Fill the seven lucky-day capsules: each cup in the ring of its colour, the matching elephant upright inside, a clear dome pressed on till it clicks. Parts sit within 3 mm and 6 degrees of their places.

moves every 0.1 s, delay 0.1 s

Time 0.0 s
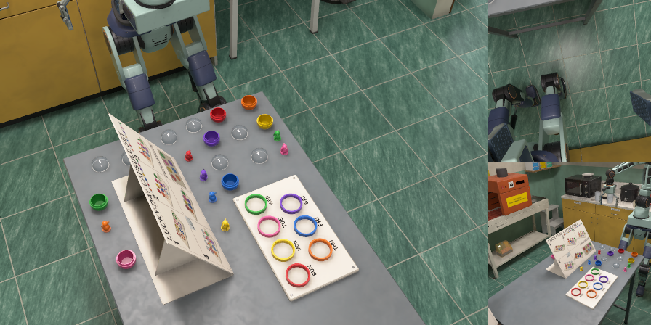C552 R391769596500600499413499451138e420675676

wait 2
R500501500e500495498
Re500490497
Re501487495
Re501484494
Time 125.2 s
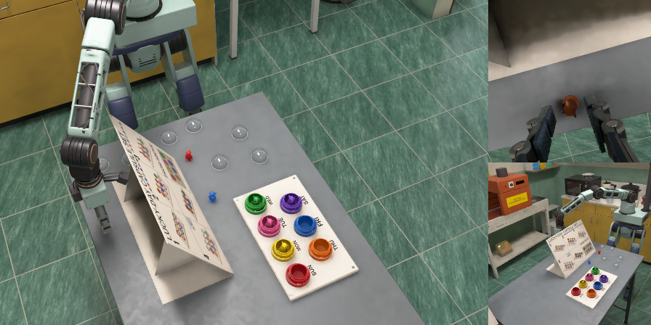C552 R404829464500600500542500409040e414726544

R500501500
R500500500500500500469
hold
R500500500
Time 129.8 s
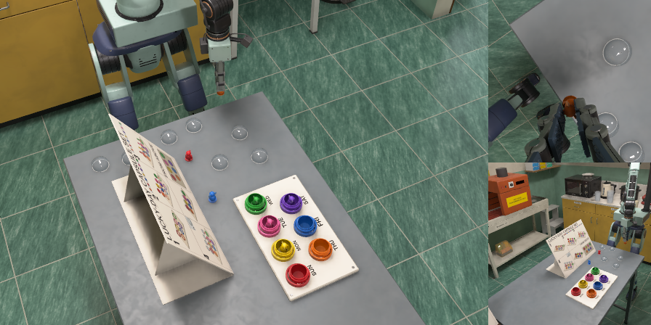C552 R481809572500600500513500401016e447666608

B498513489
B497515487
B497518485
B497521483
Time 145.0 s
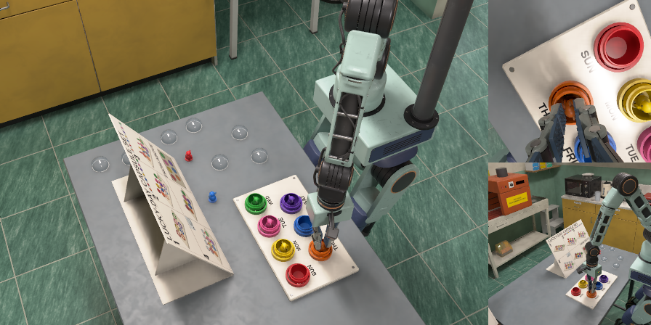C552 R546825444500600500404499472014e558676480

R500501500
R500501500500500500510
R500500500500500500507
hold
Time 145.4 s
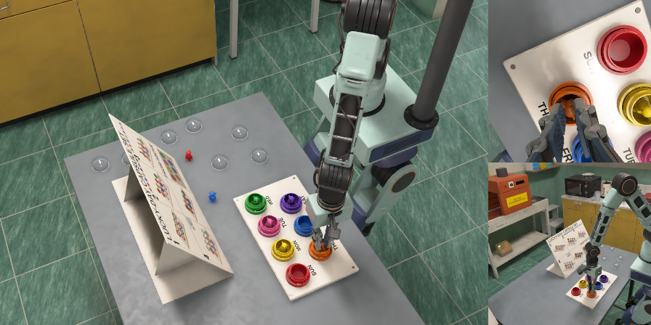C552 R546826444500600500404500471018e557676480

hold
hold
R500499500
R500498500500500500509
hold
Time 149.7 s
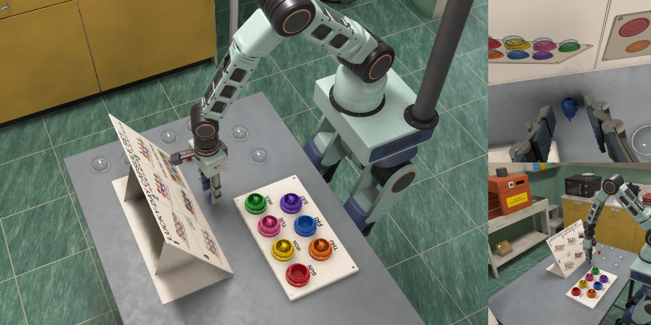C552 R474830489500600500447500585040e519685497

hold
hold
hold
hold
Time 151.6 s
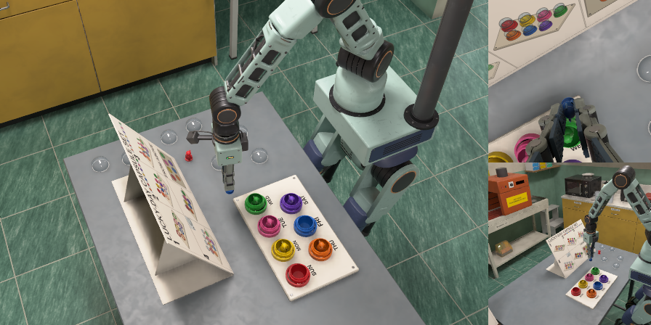C552 R494811480499600500504500600014e546671494

R548502481500541500500
R549502481500542500500
R549500481500540499500
R550500481500539499500
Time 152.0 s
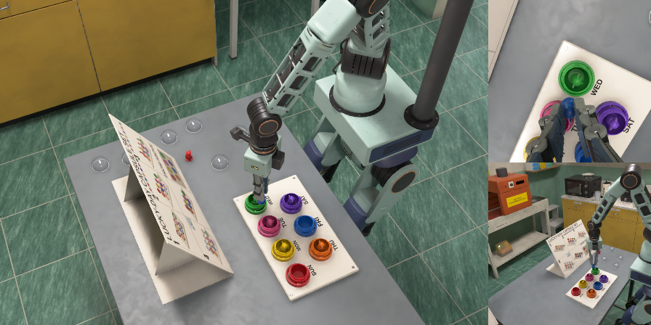C552 R516812471499600500561501579014e562669490

R547502482500534499500
R543505483500527500500e531502493
R533509487500519500500e524505491
R523510491500512500500
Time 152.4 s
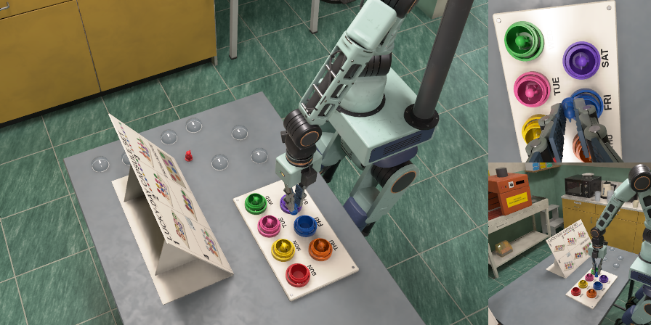C552 R533813465499600500587501549014e576670487

R512506496
hold
R500500500
hold
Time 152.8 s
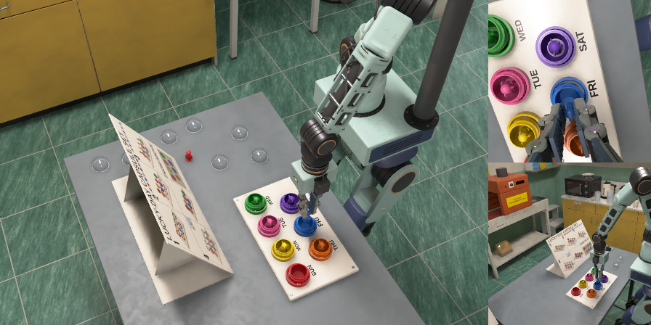C552 R538815463499600500590501543014e577670486

R499501500
R499505500
R499511501
R499516500
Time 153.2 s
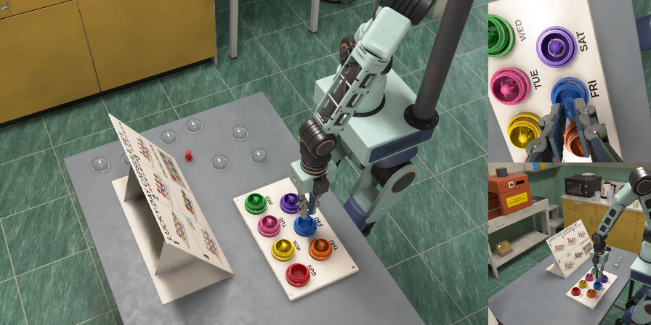C552 R537818463499600500590501543014e575672484

R500518500
R500515500
R500510501
R500506500
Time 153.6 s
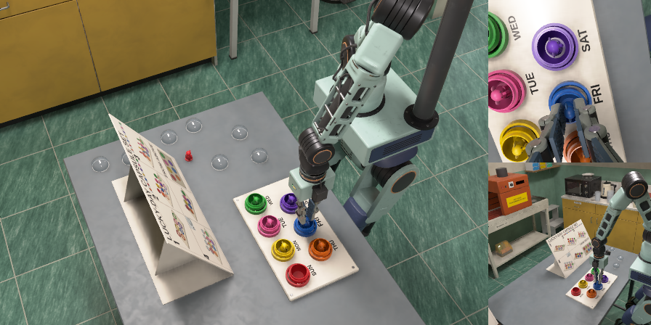C552 R537825463499600500590501543014e571675479

R500504500
hold
R500500500500500499516
hold
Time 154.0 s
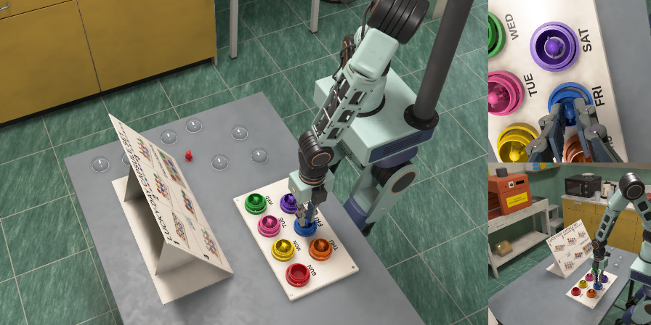C552 R537826463499600500590500543014e570676478

hold
hold
hold
hold
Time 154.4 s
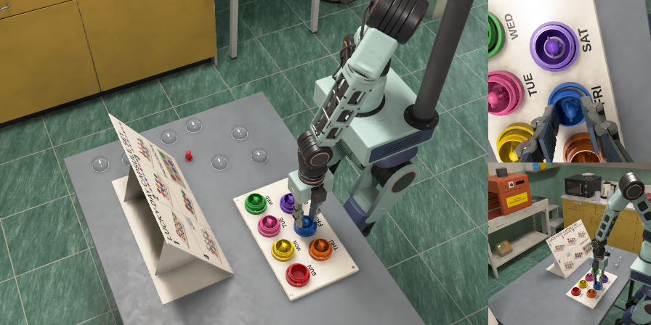C552 R537826463500600500590500543030e570676478

R500489500500501501500
R497478502500502501500
R487476511500504500500
R473481520500507499510
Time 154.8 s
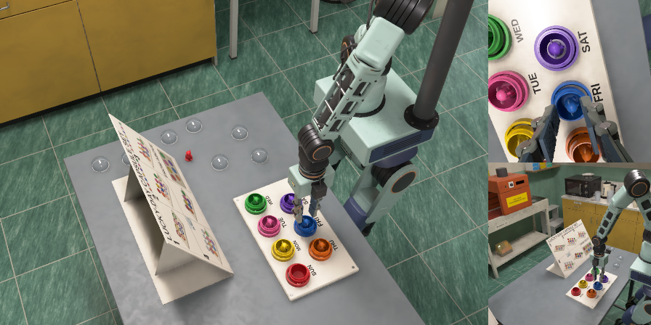C552 R535818465499600500592501540030e573671484

R464491526500511499500
R461499529500513500500
R460504529501514501500
R459505529501516500500
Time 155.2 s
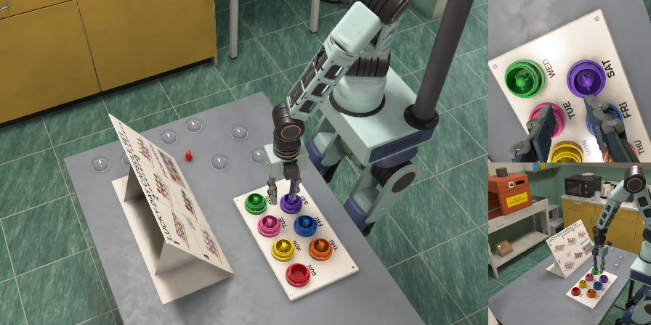C552 R515817479500600500598500519040e562671486

R459504529500517500500
R460503529500517501500
R461501529501517501500e475511494
R461500529501518501500e475512494
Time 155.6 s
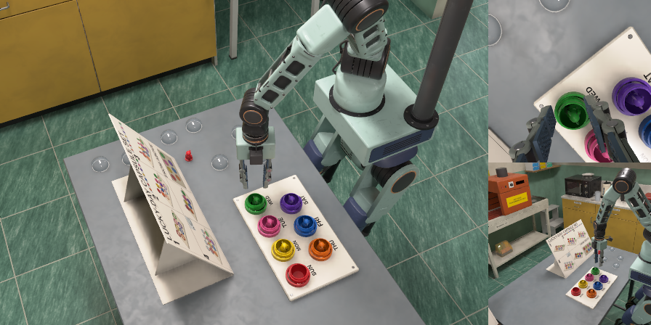C552 R500818491500600500600500496040e549675484

R461500528500517500500e474512497
R461500529500517500500e472514498
R460500529500517501500
R459501529500517501500
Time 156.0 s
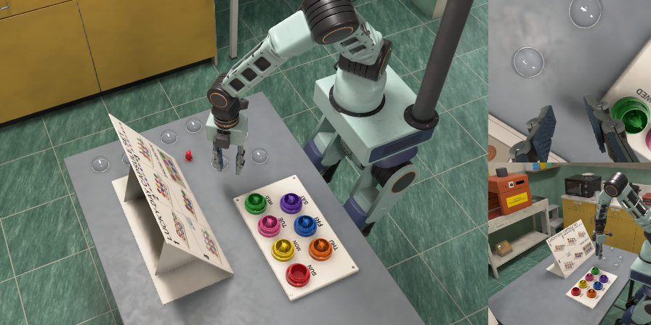C552 R480818506500600499594499466040e536682484

R459503530500516501500
R459503530501514501500
R462503528500512500500
R467502524500509500500
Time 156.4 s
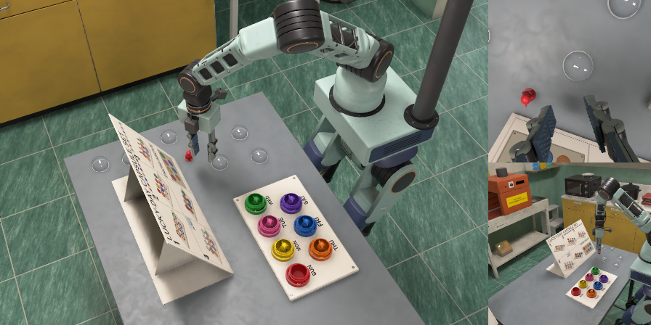C552 R465819517501600500586499450040e522690486

R473501520500506501500
R480501514500504501500
R490500507
R497500502
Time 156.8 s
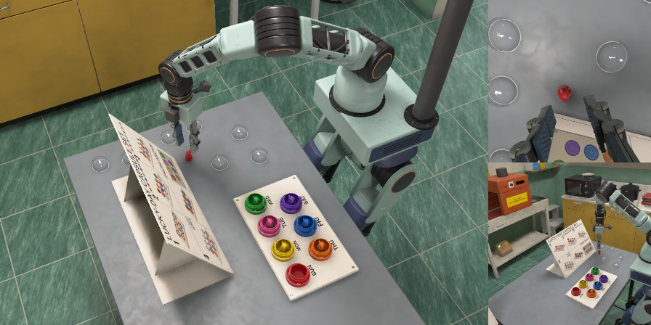C552 R456819524501600499583499444040e515695489

hold
hold
R501512503
R503523506
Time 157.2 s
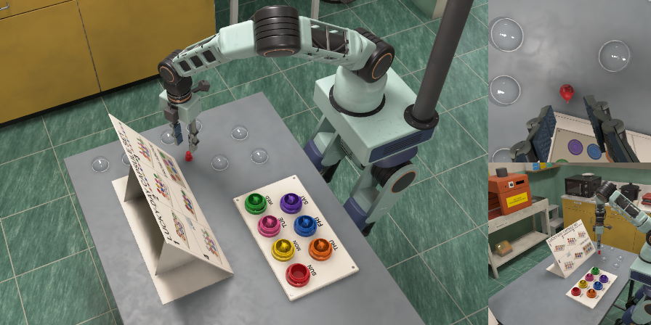C552 R456823525500600500583500444040e514696489

R502523505
R501515502
R500509500
R500506500
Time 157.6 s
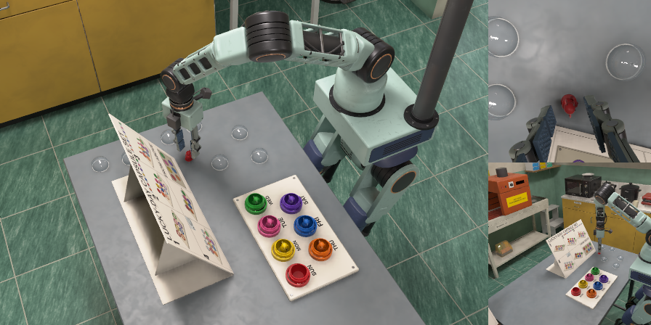C552 R456829526500600500583500444040e510699490

R500504500
hold
hold
R500500500500500500469
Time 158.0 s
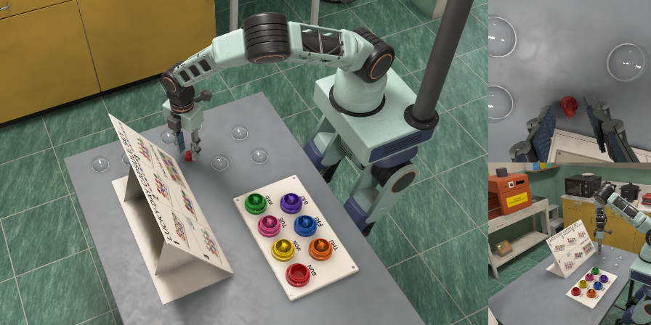C552 R456830526500600500583500444040e510700490

hold
hold
hold
hold
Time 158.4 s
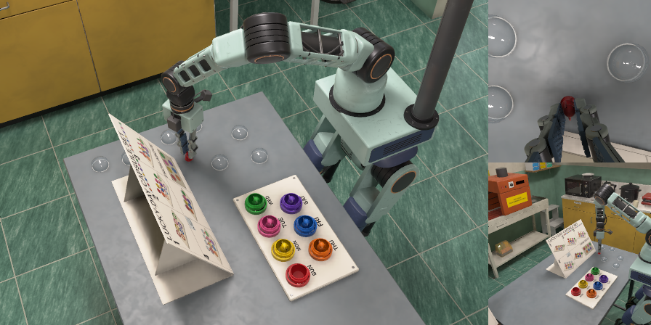C552 R456830526500600500583500444014e510700490

hold
hold
R500500500500500500494
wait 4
R500488500e506495496
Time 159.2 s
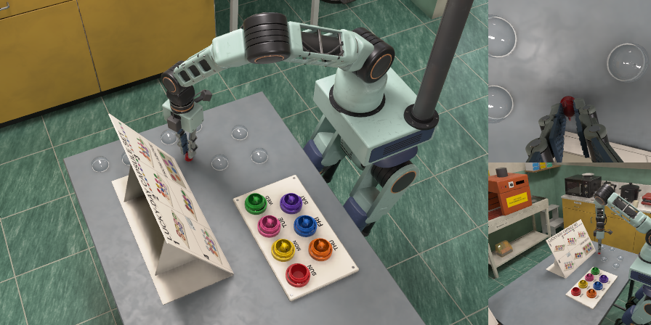C552 R456830526500600500583500444014e510700490

R501476498
R508468489500497500500
R515467480500494500500
R523473470501492500500
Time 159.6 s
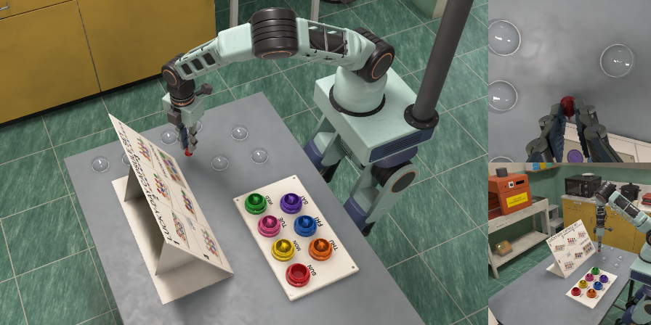C552 R459819523499600499584500446014e519691488

R528483463501490499500
R531490459500489499500
R531494459500488499500
R531497459500487499500e532490489
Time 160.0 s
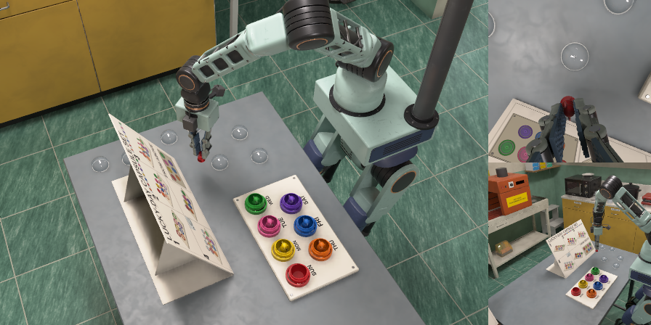C552 R471812506499600500592501460014e535683483

R531499459500486499500e531492490
R531501458500486500500
R531502458500486500500
R531502459499485499500
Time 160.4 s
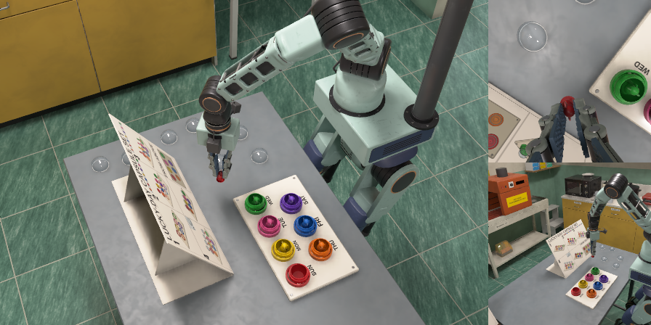C552 R486812485499600501599501483014e549679479

R531501459499485499500
R531500459500485499500
R531500458500485500500
R531499459499485500500
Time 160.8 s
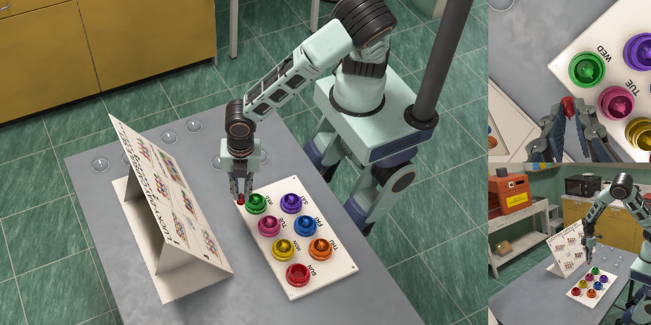C552 R498812469500600500600500503014e560678477

R531498459499486499500
R531497459500487499500e524502493
R531498459500487500500e525504492
R532500459499488500500
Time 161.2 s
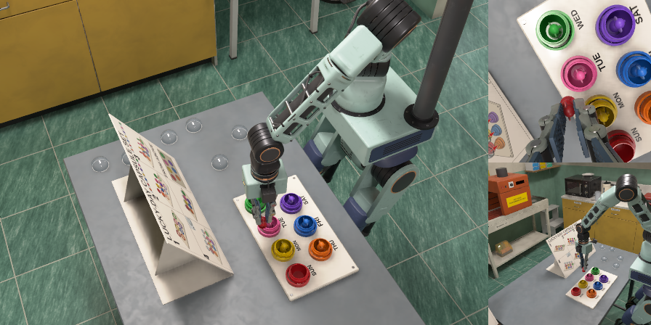C552 R512811450500600500597500525014e571679474

R531502461499490499500
R528505463500491499500
R526508466500493500500
R521509473499495500500
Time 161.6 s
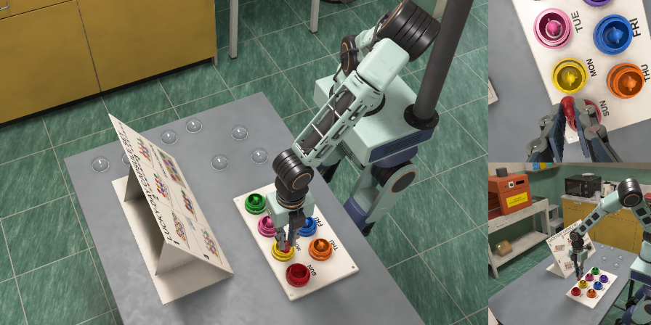C552 R525812433500600501592500539014e578683470

R515509481499497500500
R506506491
R502502497
R500499500
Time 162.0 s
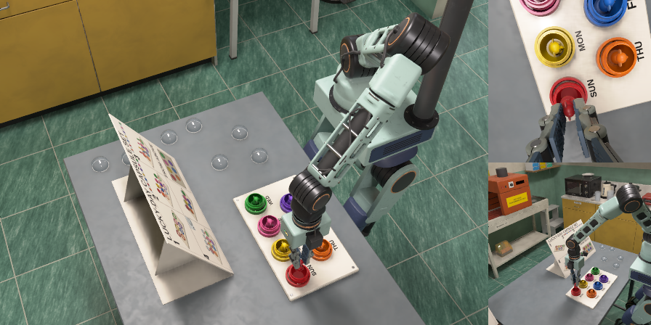C552 R531815426500600500591500542014e579685467

hold
hold
R500500500500499500500
R499503500
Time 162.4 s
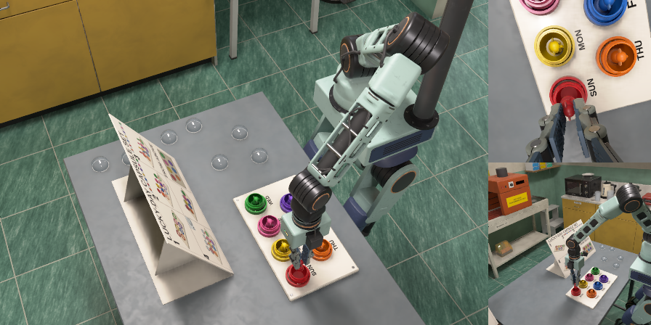C552 R531815426500600500590500543014e579685468

R499508500500500500500
R499513500
R500517501
R500517501
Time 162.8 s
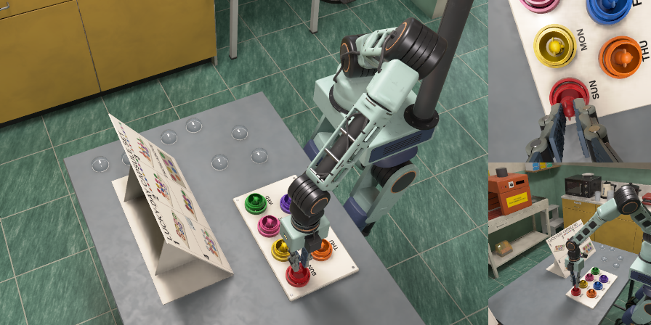C552 R530821426500600500590500543014e578688465

R500513500
R500509500
R500505500
R500502500
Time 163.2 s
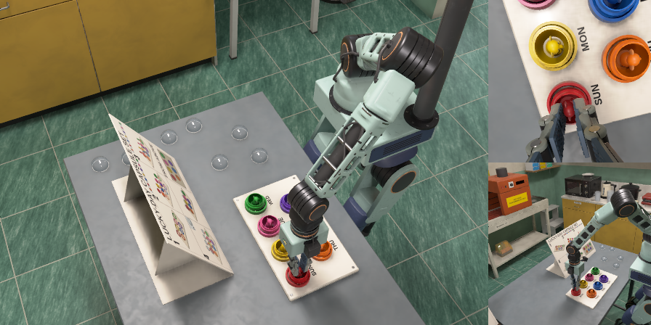C552 R530825426500600500590500543014e577690463

hold
R500500500500500500516
hold
hold
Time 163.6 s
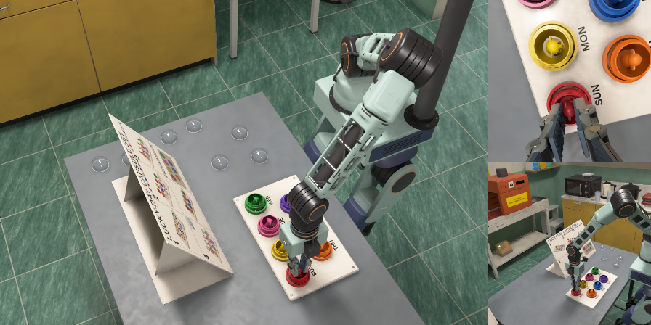C552 R530825426500600500590500543023e577690463

hold
hold
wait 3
R500489500
R499478503
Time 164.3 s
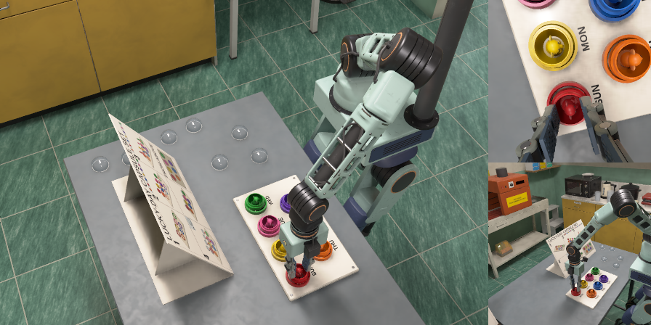C552 R530822426500600500590500543030e577689464

R496476517499497500500
R493482532499494499538
R489491542499492499500
R489500547499491499500e483484519
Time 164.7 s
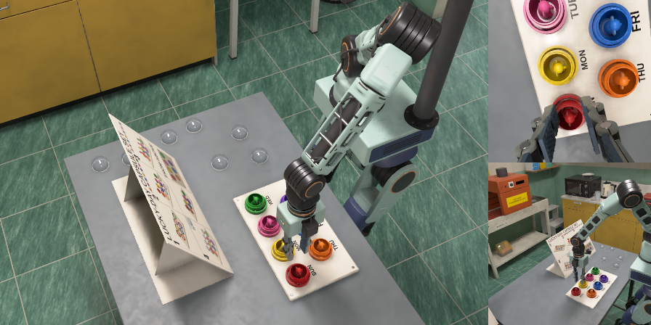C552 R527816441501600498586501552046e574679474

R489505549499489499500e479487518
R488505548499488499500
R488504549499488499500
R488502549499487498500
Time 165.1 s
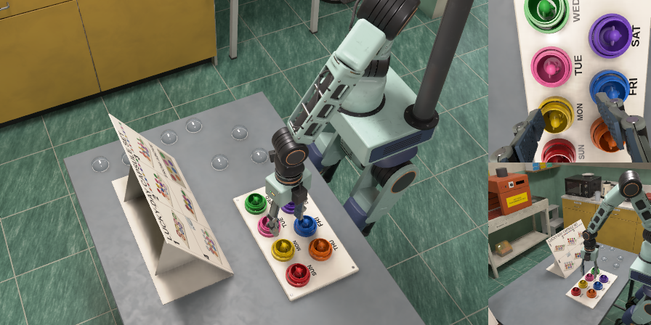C552 R522818460502600496577501564068e563673483

R488500549499486498500
R488499549499486498500
R488499548499486498500
R488499549499486498500
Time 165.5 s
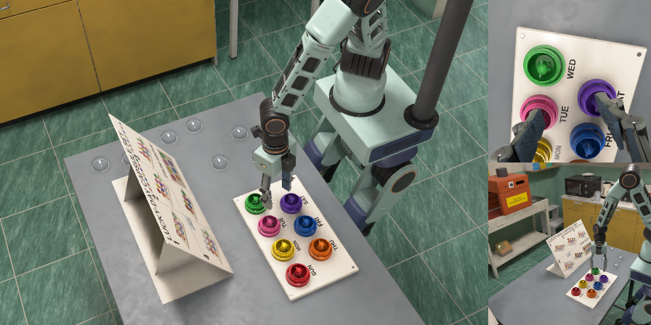C552 R517817482506600494561501579068e551669495

R488500548500487498500
R488501548500488499500
R488503548500489499500
R488505549500489498500
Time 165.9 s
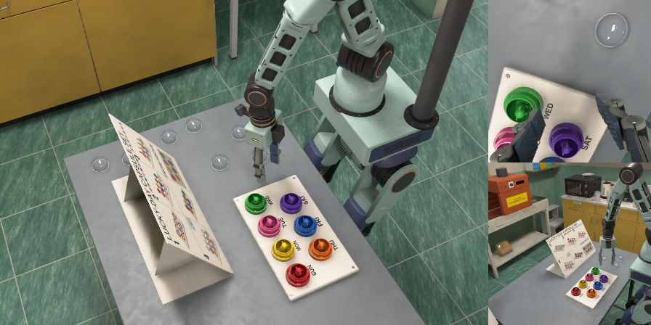C552 R512818504509599494545501589068e541668505

R489506545500491499500
R492505539500493499500
R495504532501495499500
R496503523501497500500
